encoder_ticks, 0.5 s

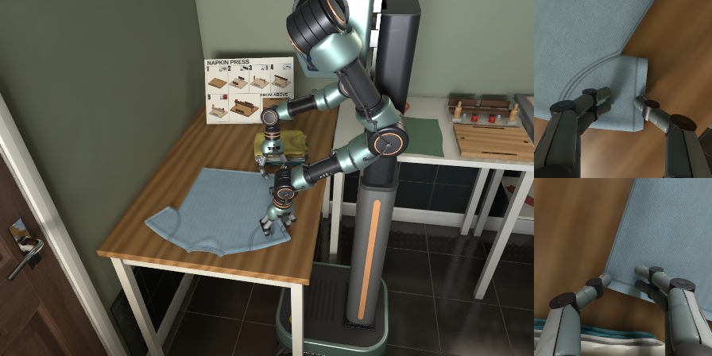R joints -20 -7 88 8 -70 -28, 267 -137 799, -2 24 -97, 92 38 7, 31, tips 0 -25 145, 12 24 147, -12 24 146. L joints -39 -7 98 8 -49 21, 195 157 799, 19 -19 -96, -85 -52 -7, 31, tips 0 24 145, 12 -24 146, -12 -24 146. Torso joints 931. Base. Camera -28 1102 1740, 20 -77 -60, -98 -21 -5
1824,1969,3049,2137,1248,1730,31,0,-25,145,12,24,147,-12,24,146,1610,1969,3159,2142,1490,2290,31,0,24,145,12,-24,146,-12,-24,146,931,0,0,2048

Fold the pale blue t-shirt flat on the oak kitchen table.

1831,1967,3039,2136,1251,1730,20,0,-19,145,12,16,147,-12,17,146,1619,1975,3151,2145,1489,2293,20,0,18,145,12,-18,146,-12,-18,146,930,0,0,2048
